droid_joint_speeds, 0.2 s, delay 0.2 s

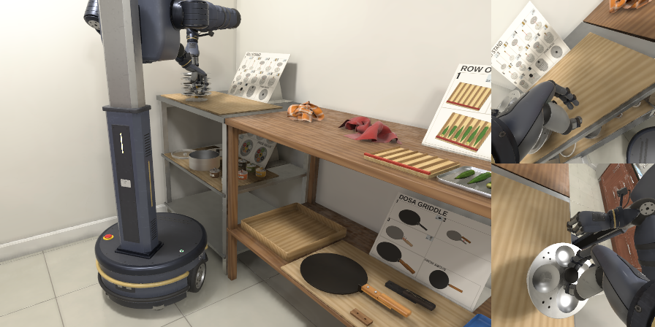R joints 91 11 -97 76 110 -101 -135, 494 -34 1030, 20 7 -98, -91 -35 -21, 30, tips 14 24 124, 24 68 125, 7 68 125, -10 40 66, -21 39 59. L joints 57 8 -93 120 24 -84 66, 323 -128 937, 0 0 -100, -73 68 -1, 22, tips 15 -28 124, 23 -65 126, 6 -65 125, -10 -40 66, -21 -39 59. Torso joints 773. Base. Camera -1332 -841 1168, 91 26 -33, 28 -96 2

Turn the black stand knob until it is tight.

[-0.09, 0.34, 0.10, 0.24, 0.09, 0.73, 1.75, 0.88, 0.001, 0.009, -0.006, -0.002, -0.010, -0.004, -0.001, -0.007, -0.002, 0.000, -0.001, -0.013, 0.005, 0.000, -0.007, -0.03, 0.01, -0.03, -0.02, -0.04, 0.04, 0.00, 0.77, 0.000, 0.000, 0.000, 0.000, 0.000, 0.000, 0.000, 0.000, 0.000, 0.000, 0.000, 0.000, 0.000, 0.000, 0.000, 0.019, 0.000, 0.000, 0.00]
